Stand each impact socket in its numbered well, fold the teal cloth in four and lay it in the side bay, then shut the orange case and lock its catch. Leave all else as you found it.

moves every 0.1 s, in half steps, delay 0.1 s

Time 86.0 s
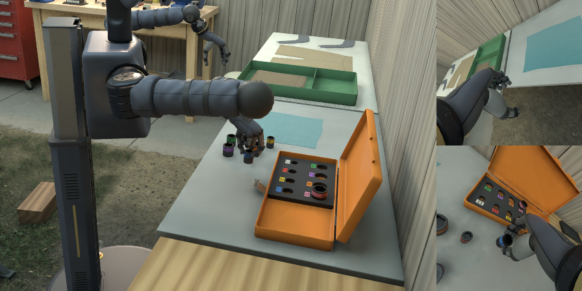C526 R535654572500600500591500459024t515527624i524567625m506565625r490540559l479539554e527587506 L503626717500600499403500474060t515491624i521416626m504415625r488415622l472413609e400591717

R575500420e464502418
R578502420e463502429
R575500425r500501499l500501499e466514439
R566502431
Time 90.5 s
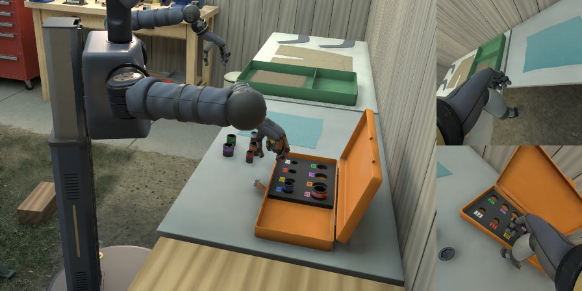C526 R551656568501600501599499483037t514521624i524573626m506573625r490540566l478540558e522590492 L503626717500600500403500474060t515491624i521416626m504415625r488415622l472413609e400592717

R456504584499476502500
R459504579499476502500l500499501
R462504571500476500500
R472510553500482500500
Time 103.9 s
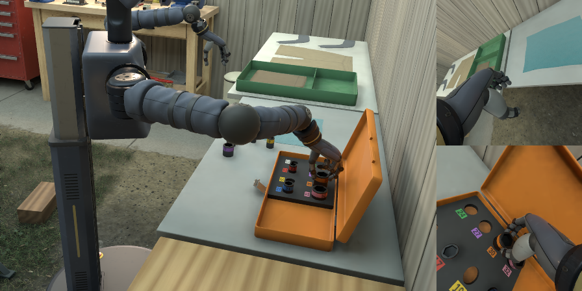C526 R590663553500600501599500510033t514522624i524571626m506569625r490543556l478542551e519595485 L503626717500600500403500474060t515491624i521416626m504415625r488415622l472413609e400592717

R498514499
R497508498
R497502498
hold
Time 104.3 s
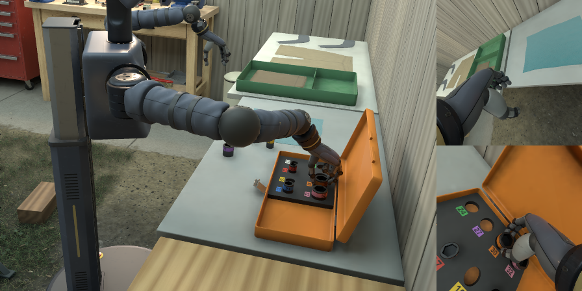C526 R590666553500600500599500510033t514522624i524571626m506569625r490543556l478542551e519597485 L504626717500600500403500474060t515491624i521416626m504415625r488415622l472413609e400592717

hold
R497498501t501511498i499493498m500495498
Rt500499500i500499500m500499500
Rt500499500i500502500m500502500
Rt500498500i500503500m500503500
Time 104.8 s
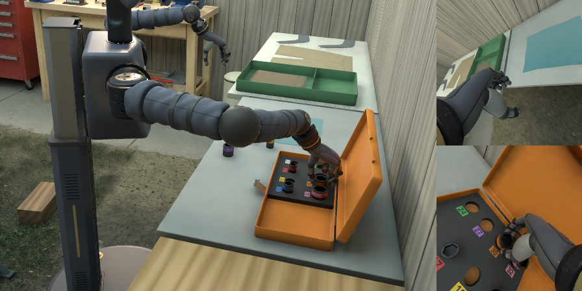C526 R590666553500600501599500510036t514519624i524571626m506569626r490543556l478542551e519597485 L503626717500600500403500474060t515491624i521416626m504415625r488415622l472413609e400592717

Rt500498500i500504500m500504500
Rt501496500i500505500m500506500r500499502l500499501
Rt501497500r501497503l501498505
Rt501499500r500498506l500499503
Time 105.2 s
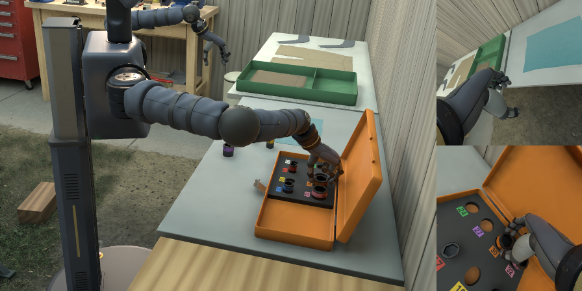C526 R590666553500600501599500510044t514516624i524576626m506575626r490542557l478541551e519597485 L503626717500600500403500474060t515491624i521416626m504415625r488415622l472413609e400592717

Rm501501500r500499504l501498506
Rt500501500
R497488498r500500502
R497464498r500500502
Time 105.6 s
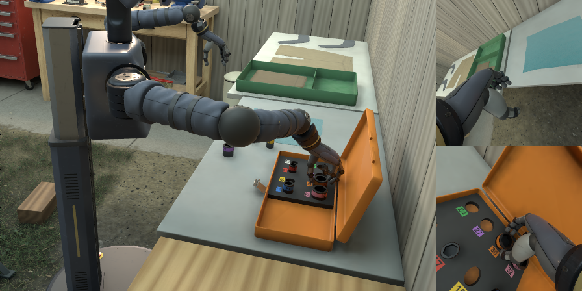C526 R590666553500600501599500510046t515516624i524577626m506577626r490540562l478539557e519597485 L503626717500600500403500474060t515491624i521416626m504415625r488415622l472413609e400592717

R490450515t500503500i499498500m500498500r500500504l500500502
R478452540t501508499i499495499m500496499r500500502l501500500
R467468567t500503500i500498500m500498500r500500502l501500501e520478538
R461486587t501508499i500496499m500496499r500500499l501501499e528484552
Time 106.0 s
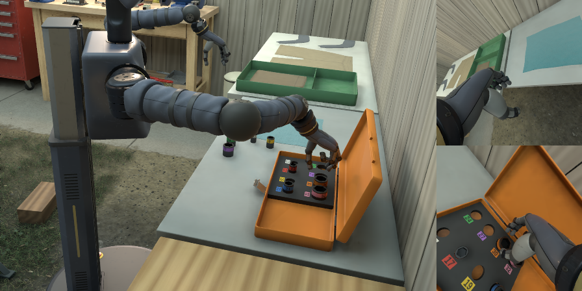C526 R587657557500600501599500510041t515519624i523575625m507575625r490540565l478539559e519593486 L503626717500600500403500474060t515491624i521416626m504415625r488415622l472413609e400592717

R458498595t500498500i500501500m500501500r500500501l500500501e531494564
R455504595e531500572
R455504595e530504578
R455502595e526504580
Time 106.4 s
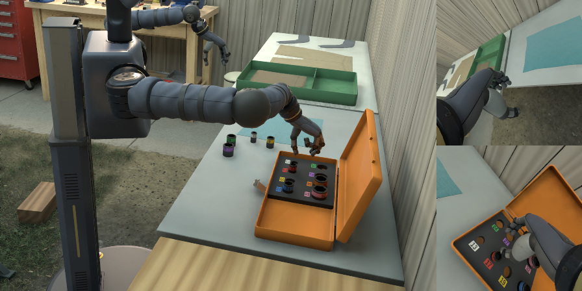C526 R578655580500600500599500510038t515521624i523574625m507574625r490540566l479539560e526591499 L503626717500600500403500474060t515491624i521416626m504415625r488415622l472413609e400591717

R455502595e523504585
R455502595498500499500e518502589
R455502595e513502593
R455502595e507506594
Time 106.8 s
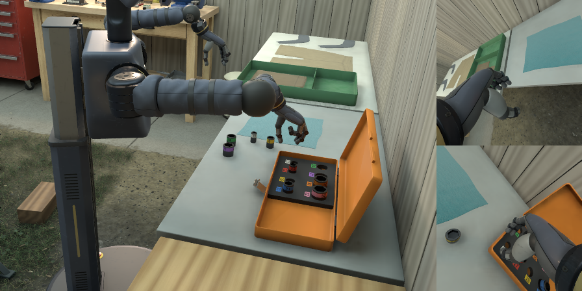C526 R568656602501600499599499510040t515520624i523575625m507574625r490540566l479539560e530591517 L503626717500600500403500474060t515491624i521416626m504415625r488415622l472413609e400591717

R459502593e501506595
R460502589e496506589
R466508569
R478524540499500502500
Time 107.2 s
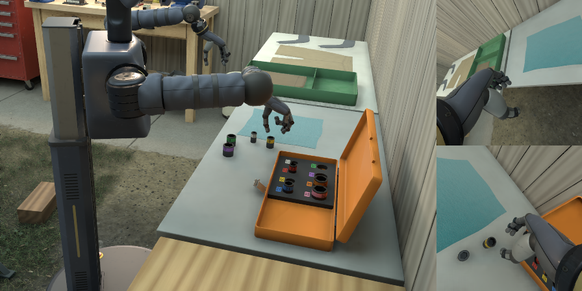C526 R560656620501600499599499510040t515520624i523575625m507574625r490540566l479539560e531592538 L503626717500600500403500474060t515491624i521416626m504415625r488415622l472413609e400591717

R491524518
R498512503
R502504494503500499500
hold
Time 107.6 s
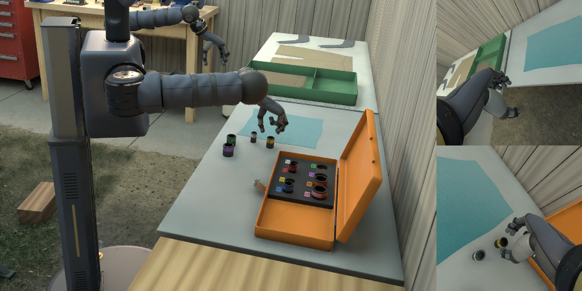C526 R557660627500600499599500510040t515520624i523575625m507574625r490540566l479539560e530595544 L503626718501600499403500474060t515491624i521416626m504415625r488415622l472413609e401592717

hold
hold
hold
hold
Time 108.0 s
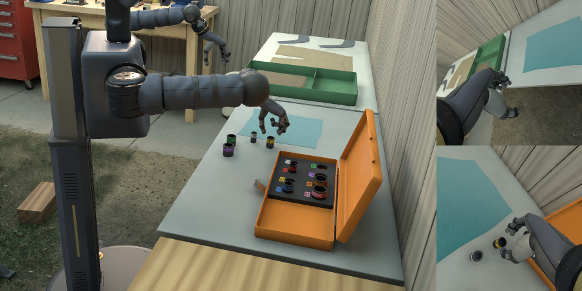C526 R557660626500600500599500510040t515520624i523575625m507574625r490540566l479539560e530595543 L504626716500600500403500475060t515491624i521416626m504415625r488415622l472413609e401592717

hold
R496498502
hold
hold
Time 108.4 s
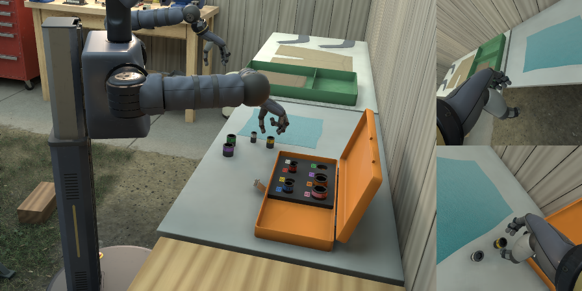C526 R557660627500600499599500510040t515520624i523575625m507574625r490540566l479539560e530595544 L503626717500600500403500475060t515491624i521416626m504415625r488415622l472413609e400591717

hold
hold
R502516494
R503532492
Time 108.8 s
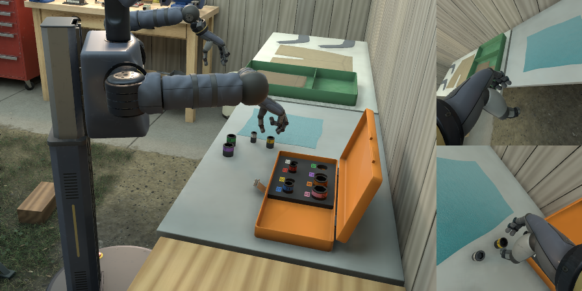C526 R557660627500600499599500510040t515520624i523575625m507574625r490540566l479539560e530595544 L503626718500600499403500474060t515491624i521416626m504415625r488415622l472413609e400592717

R503536492
R501532496
R498518499
hold
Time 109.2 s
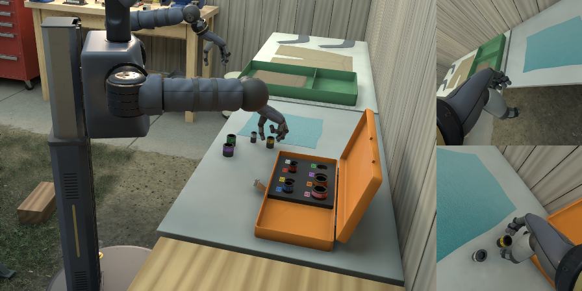C526 R557667626500600499599500510040t515520624i523575625m507574625r490540566l479539560e530599544 L504626717500600500403500475060t515491624i521416626m504415625r488415622l472413609e401592718

hold
Rt500503500i500497500m500496500
Rt500511500i500489500m500489500
Ri500489500m500489500
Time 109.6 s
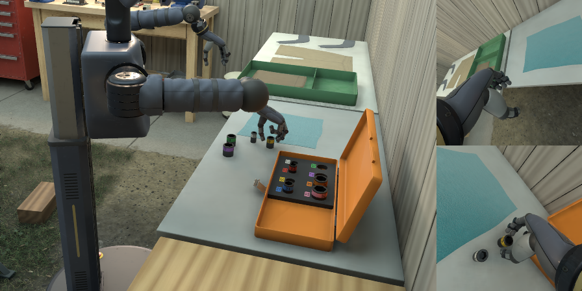C526 R557668626500600499599500510037t515521624i523573625m507572625r490540566l479539560e530599544 L503626717500600500403500474060t515491624i521416626m504415625r488415622l472413609e401592717

Rt500510500i500489500m500489500
Rt500499500i500501500m500500499
Rt500503498i500502499m500499498r500500499l500500498
R501502496t501509497i499500499m499498498r500500497l501500497
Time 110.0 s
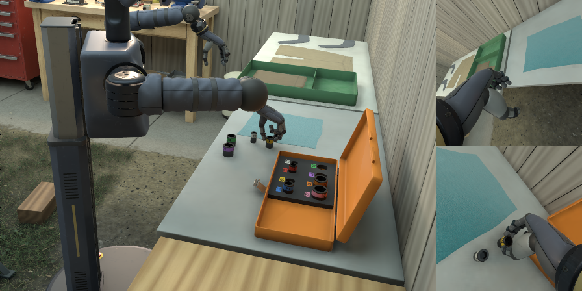C526 R557667627500600499599500510022t515527625i524564626m507565626r490540566l479539560e530599544 L503626717500600499403500474060t515491624i521416626m504415625r488415622l472413609e401592717

Ri499498499
R499496497t500509498i500496499m500495498r500500497l501501497
R499476497t500506499m500495499r500500497
R501452496t500505499l501500498e499466502
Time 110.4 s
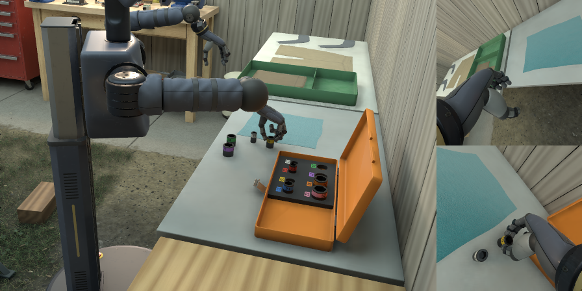C526 R557667626500600499599500510021t516529623i523565625m506566625r490540562l479539556e530599544 L503626717500600500403500475060t515491624i521416626m504415625r488415622l472413609e401592718

R502432479r500500497l500500498
R503426459t500507499i499497500l500500498
R509452429t500509498m500494498r500501497l500500498
R514482404t500510498i499496500l500501498e502484417
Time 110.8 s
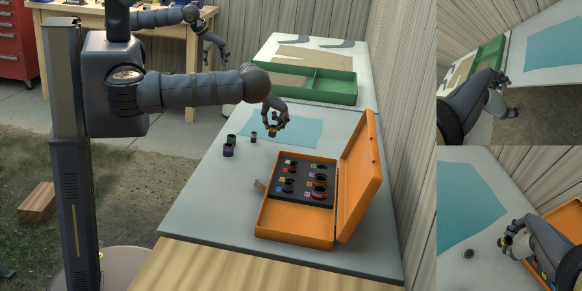C526 R558653620501600500599499510021t515529624i524564625m506566625r490540559l479540554e531591538 L503626717500600499403500474060t515491624i521416626m504415625r488415622l472413609e401592718

R516498393t500511497i499495499r500501498e497488407
R515500392t500512497i499494499m500492498r500501498e491492412
R514500394i499494498l500501499e485496411
R512500395e479498409
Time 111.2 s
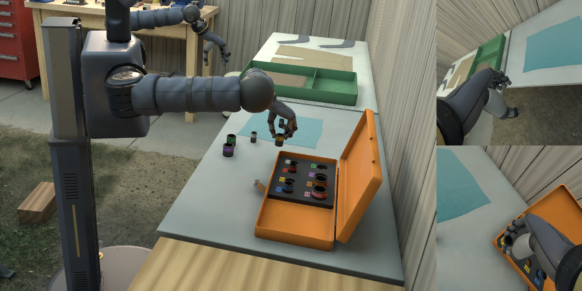C526 R562652597500600500599500510021t515529624i523564625m506565626r490541557l478541552e530589516 L504626716500600500403500475060t515491624i521416626m504415625r488415622l472413609e401592718

R510498399r499502499l500501499e474500410
R509496400e467502413
R509496400e462504417
R510502406e461506426
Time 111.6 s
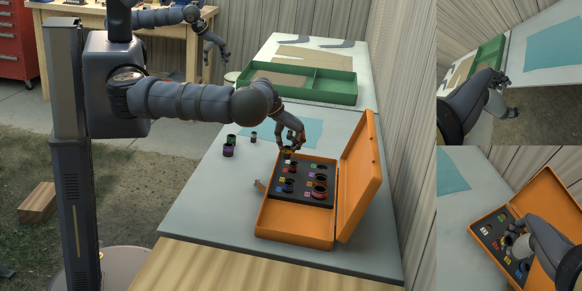C526 R565652574500600500599500510020t515529624i523563625m506565626r490543556l478542551e524589495 L503626717500600499403500474060t515491624i521416626m504415625r488415622l472413609e400591717

R509514422
R506526444
R502536472
R498540492
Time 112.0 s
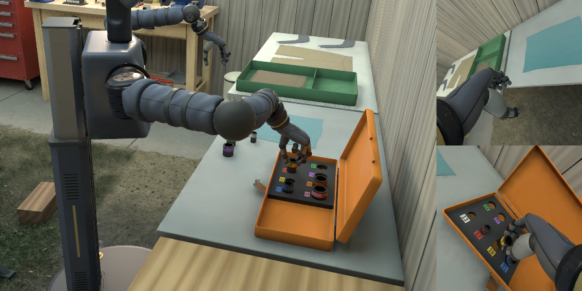C526 R567656559500600500599500510020t515529624i523563625m506565626r490543556l478542551e516591481 L503626717500600500403500475060t515491624i521416626m504415625r488415622l472413609e400591717

R499524497
R498508499
hold
hold
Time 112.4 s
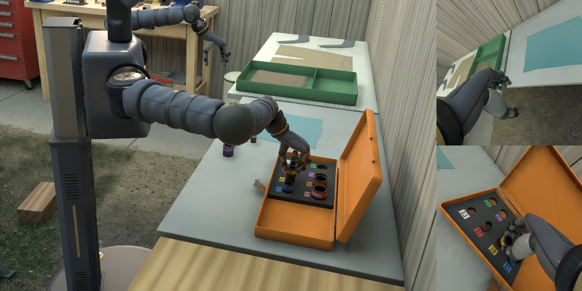C526 R567661559500600500599500510020t515529624i523563625m506565626r490543556l478542551e516594481 L503626717500600500403500474060t515491624i521416626m504415625r488415622l472413609e400591717

hold
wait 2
R499500497
R502500497
hold
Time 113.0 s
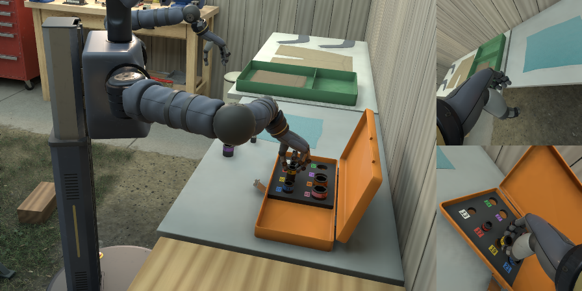C526 R567661559500600499599500510020t515529624i523563625m506565626r490543556l478542551e516594481 L503626717500600500403500474060t515491624i521416626m504415625r488415622l472413609e400591717

hold
hold
R497504501496500499500
R498510503494500498500
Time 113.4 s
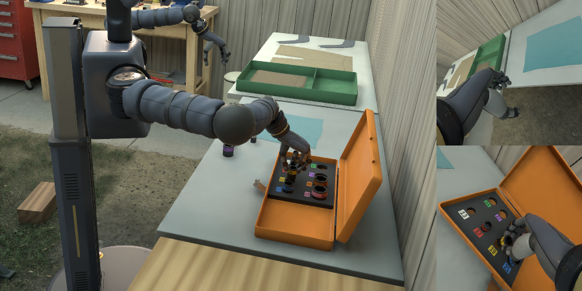C526 R568661559500600499599500510020t515529624i523563625m506565626r490543556l478542551e516594481 L503626717500600500403500474060t515491624i521416626m504415625r488415622l472413609e400591717

R499516502
R498520499498500499500
R497520498
R499518497e504502505
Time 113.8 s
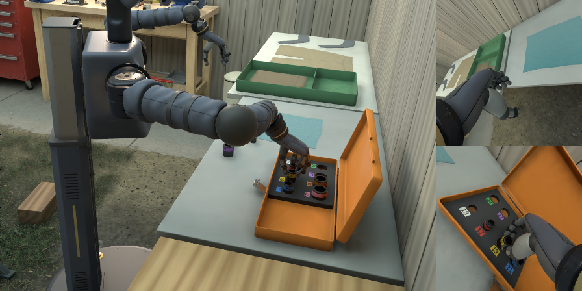C526 R567664559501600496599500510020t515529624i523563625m506565626r490543556l478542551e517595483 L503626717500600500403500474060t515491624i521416626m504415625r488415622l472413609e400591717

hold
hold
R498500499
hold
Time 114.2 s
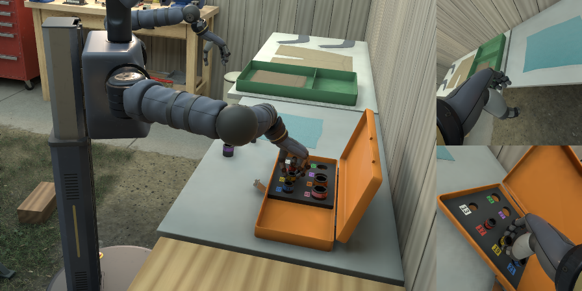C526 R568666559501600496599499510020t515528624i523563625m506565626r490543556l478542551e518595483 L503626717500600500403500474060t515491624i521416626m504415625r488415622l472413609e400591717

Rt500509498i500497499m500495498
Rt500503499i500499499m500498499
Rt500499500i500501500m500501500
Rt500498500i500502500m500502500
Rt500497500i500504500m500503500
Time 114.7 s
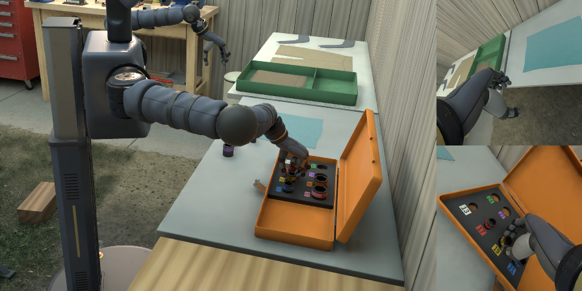C526 R568666559501600496599499510023t515527624i523564625m506566626r490543556l478542551e518595483 L503626717500600500403500474060t515491624i521416626m504415625r488415622l472413609e400591717

Rt500497500i500504500m500504500
hold
R498502499t500499500m500503500r500499502l500499501
R498498499m500501500r500498506l501498505
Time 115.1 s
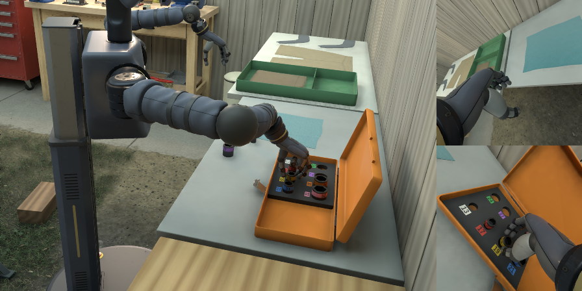C526 R568666559501600496599499510030t515524624i524568625m506569626r490543556l478542551e518595483 L503626717500600500403500474060t515491624i521416626m504415625r488415622l472413609e400591717

R497476498i500501501r500499505l500499504
R492454502t500496500i500505500m500503499r500499503l501498504
R475450519t500491500i500510500m500509499r500500502l501498503
R453458541i500509500r500500502l501499503
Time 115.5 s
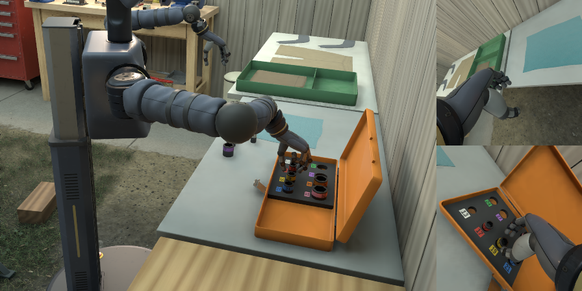C526 R566660560501600496599499510035t515522624i524571625m506572625r490541561l478539556e517593483 L503626717500600500403500474060t515491624i521416626m504415625r488415622l472413609e400591717

R438476560m500506500r500500502e524482543
R429494570502500501500r500500502e531490554
R423502571i500501500r500500502l500500502e533498566
R423504571502500501500r500500502e534502576
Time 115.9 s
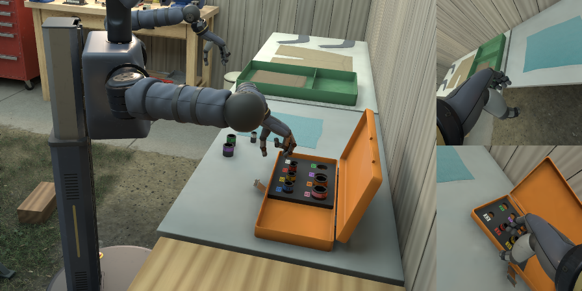C526 R555655572501600497599499510049t515515624i524579625m506579625r490541564l479539558e522590491 L503626717500600500403500474060t515491624i521416626m504415625r488415622l472413609e400592717

R423504571e532504582
R424502574502500501500r500499501e529506589
R422504573e524506593
R423504571502500501500e519508594
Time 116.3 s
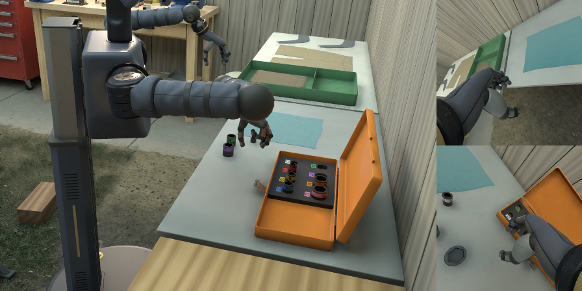C526 R536656590500600498599500510050t515515624i524579625m506579625r490541566l478539560e529590509 L503626717500600500403500474060t515491624i521416626m504415625r488415622l472413609e400591717

R427502569e512510597
R434504562502500501500e506510588
R454516544
R474526521
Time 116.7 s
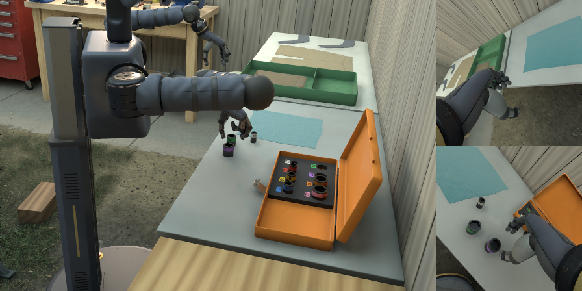C526 R521657605500600499599500510050t515515624i524579625m506579625r490540566l478539560e531592530 L503626717500600500403500474060t515491624i521416626m504415625r488415622l472413609e400591717

R489520505
hold
hold
hold
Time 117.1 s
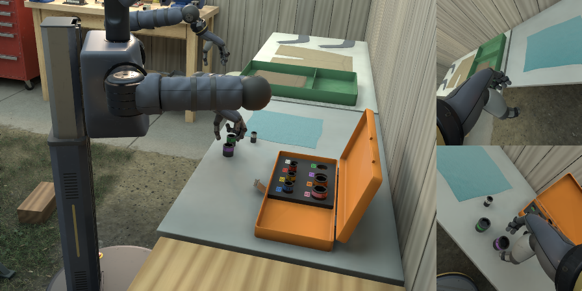C526 R518660607500600499599500510050t515515624i524579625m506579625r490540566l478539560e531595534 L503626717500600499403500474060t515491624i521416626m504415625r488415622l472413609e401592717

hold
hold
hold
hold
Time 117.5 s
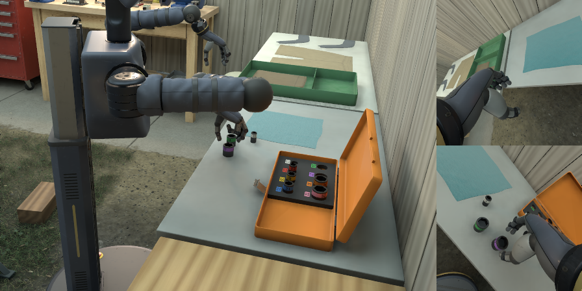C526 R519660606500600499599500510050t515515624i524579625m506579625r490540566l478539560e531595534 L504626717500600500403500475060t515491624i521416626m504415625r488415622l472413609e401592717

R496500502
hold
hold
hold
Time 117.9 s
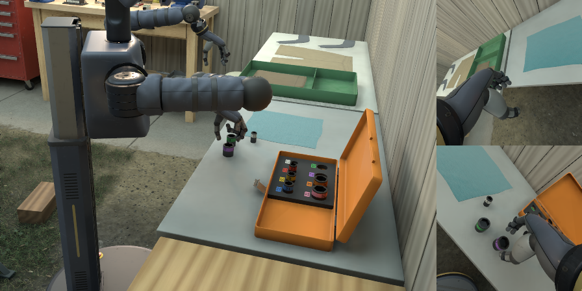C526 R518660607500600499599500510050t515515624i524579625m506579625r490540566l478539560e531595535 L503626717500600499403500474060t515491624i521416626m504415625r488415622l472413609e400591717

hold
hold
R505514489503500499500
R504528486
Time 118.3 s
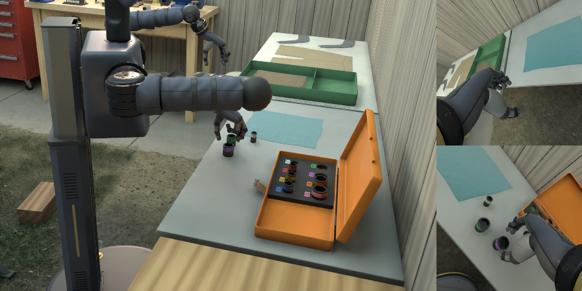C526 R519660607500600499599500510050t515515624i524579625m506579625r490540566l478539560e531595534 L503626717500600500403500474060t515491624i521416626m504415625r488415622l472413609e401592718

R502536489
R501536496
R501522498
hold
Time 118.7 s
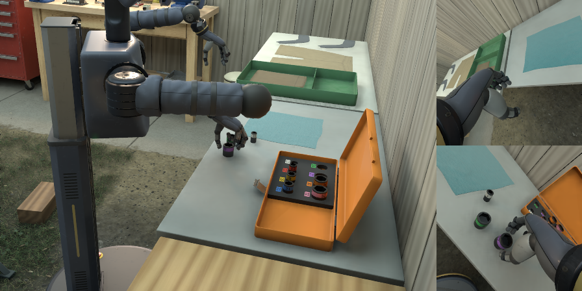C526 R519668605500600500599500510050t515515624i524579625m506579625r490540566l478539560e531600532 L503626717500600500403500475060t515491624i521416626m504415625r488415622l472413609e401592718

hold
Rt500504500i500496500m500496500
R499502497t500512500i500488500m500488500
Rt500512500i500488500m500488500
Rt500511500i500489500m500489500
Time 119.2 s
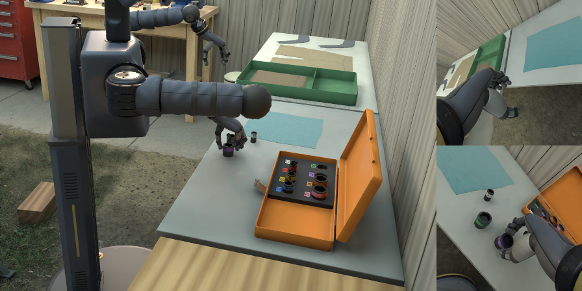C526 R519668605500600500599500510036t515521625i524572625m506572625r490540566l478539560e531600533 L503626717500600500403500474060t515491624i521416626m504415625r488415622l472413609e401592718

Rt501502499i500500499m500501499
Rt501510497i499497498m500499498r500500498l501501498
Rt502517495i498493497m499496497r500500497
Rt502517495i499491498m499494498l501501497
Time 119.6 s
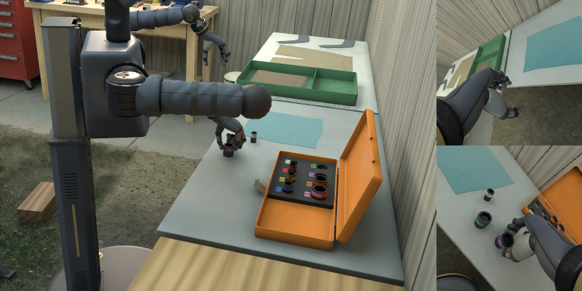C526 R519668605500600500599500510032t515524624i524571625m506570624r490540565l479539559e531600532 L503626717500600500403500474060t515491624i521416626m504415625r488415622l472413609e401592718

R498496499t502518496i499488498m500491498r500500497l501500497
R498476499r500500497e502482508
R502454497t501514497i498489498m500493498l500500498e499464504
R513434492t501512497i498492498m500496498r500500497l500500498
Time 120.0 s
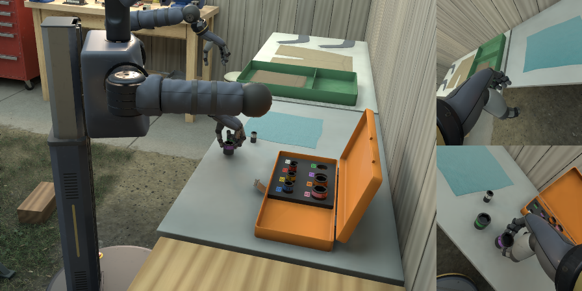C526 R519665606500600500599500510030t515524624i524570625m506568625r490540561l479539556e531599533 L503626717500600500403500474060t515491624i521416626m504415625r488415622l472413609e401592718

R526426483t502515496i498491498m500495498l500500498
R552448470t502517496i499490498m500494498r500501497l500501498
R577480457t502519495i499489497m500493498l500501498
R589496454r500501498l500501498
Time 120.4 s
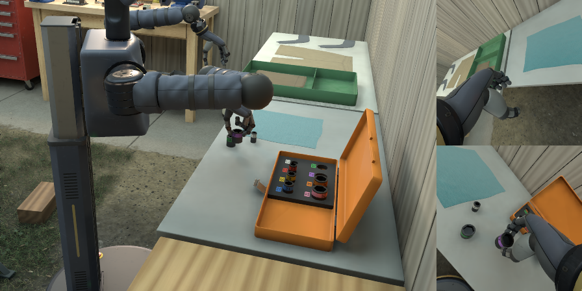C526 R528652601500600500599500510030t515524624i524570625m506568624r490540558l479540553e531590524 L503626717500600499403500474060t515491624i521416626m504415625r488415622l472413609e401591717

R590500452r500501498e489494442
R587500453l500501499e488496446
R585496456e488500453
R584496458r499502499e489502459
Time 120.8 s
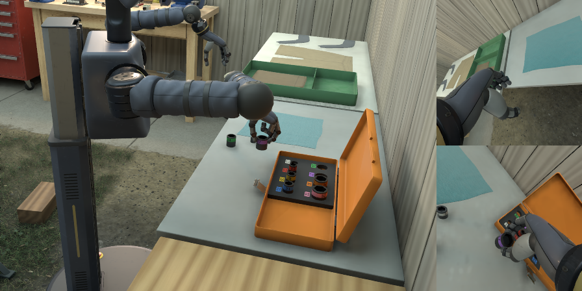C526 R546653592499600500599501510030t515524624i524570625m506568625r490541556l478541551e529590509 L504626716500600500403500475060t515491624i521416626m504415625r488415622l472413609e401592717

R581496458e488504463
R582496456e490506469
R584498453e490504472
R586500451e493506481
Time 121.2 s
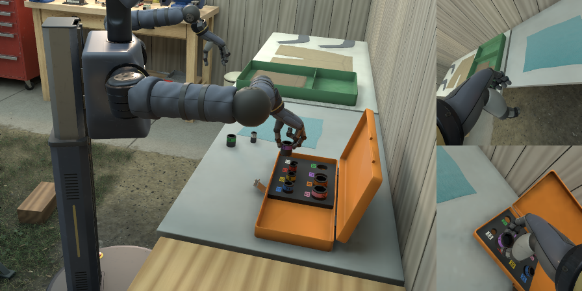C526 R568652581500600500599500510030t515524624i524570625m506568625r489543556l478542551e526591500 L503626717500600499403500474060t515491624i521416626m504415625r488415622l472413609e400591717

R586500451e497506491
R581498455e497504493
R572500461
R554512469
